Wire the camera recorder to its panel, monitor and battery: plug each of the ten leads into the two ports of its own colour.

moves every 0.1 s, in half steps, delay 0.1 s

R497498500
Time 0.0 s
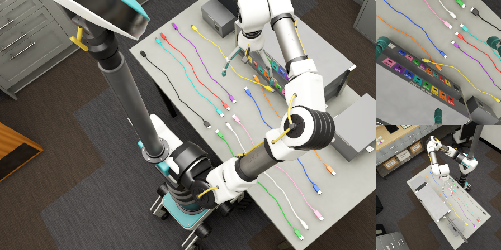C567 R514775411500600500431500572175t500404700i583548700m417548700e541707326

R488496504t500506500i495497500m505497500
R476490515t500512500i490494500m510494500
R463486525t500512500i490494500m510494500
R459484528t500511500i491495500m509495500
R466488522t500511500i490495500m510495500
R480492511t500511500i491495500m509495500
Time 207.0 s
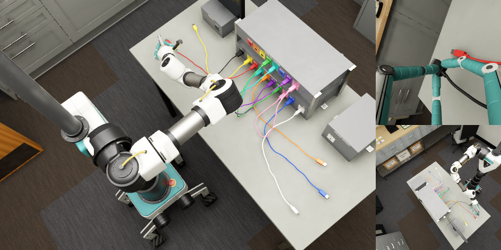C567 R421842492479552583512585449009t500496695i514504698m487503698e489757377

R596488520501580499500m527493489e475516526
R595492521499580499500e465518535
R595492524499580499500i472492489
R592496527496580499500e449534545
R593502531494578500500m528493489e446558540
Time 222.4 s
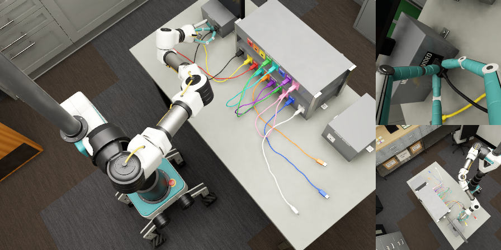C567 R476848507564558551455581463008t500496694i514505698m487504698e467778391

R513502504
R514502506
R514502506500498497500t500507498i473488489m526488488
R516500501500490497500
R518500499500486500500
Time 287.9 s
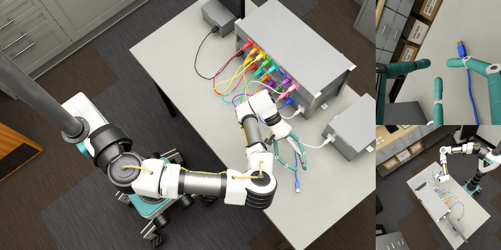C567 R557840336539557428473582550031t500478700i519511699m481511700e512762305

R491534492506536503500e504484544
R494524497e501492524
Re501496513
R496502499500502500500
hold
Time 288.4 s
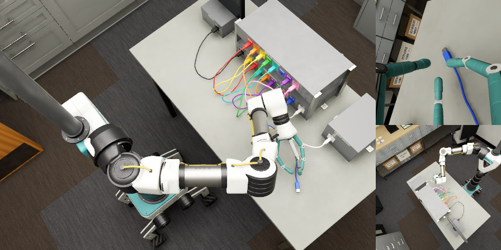C567 R555845334527559424481581556031t500478700i519511699m481511700e513760311

R497498500
hold
hold
R499508490500508500500
R503520477500516500500
R506538460500526500500
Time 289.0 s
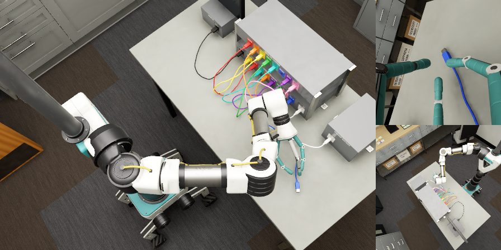C567 R555847333523559423483581556031t500478700i519511699m481511700e513761311

R508550452500530500500
R506548452501524499500
R504538462501516499500t500503500i498499500m503498500
R501524476t500504499i496498499m504497499
R500512489t500509497i489494496m511493496
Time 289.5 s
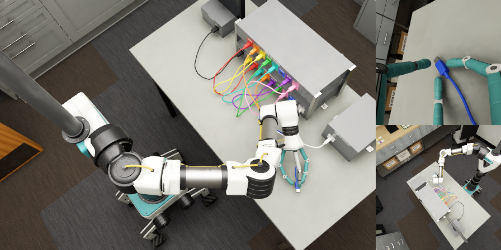C567 R556857323511559420492581559024t500482699i516509699m484509699e512766310

Rt500504500i497498500m504498500
Rt500502501i499499501m502499501
Rt500501502i504503502m497503502
Rt500504500
Rt500502499i497499500m504499499
Rt500510496i486493495m515492494
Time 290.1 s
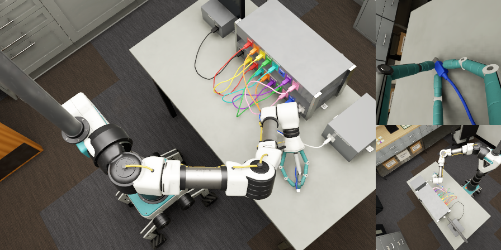C567 R556857323511559420492581559016t500488699i515507699m486507699e512767310

Rt500516493i476487490m525486489
Rt500518493i473486488m527486488
Rt500514494
R496494501i473488488
R496484501500496500500t500512495i473489488m527488488
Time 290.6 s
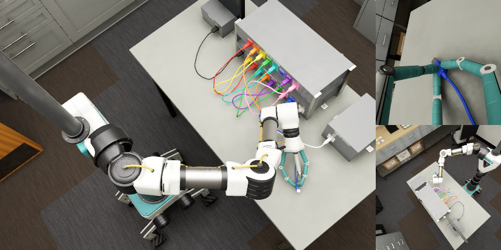C567 R556857323511559420492581559006t500495696i512504698m490503698e512767310

R493470504500490500500
R489450514499478499500m527489488
R482434527499468499500e503460477
R473426552499452499500e503454483
R465428575497442500500e503456494
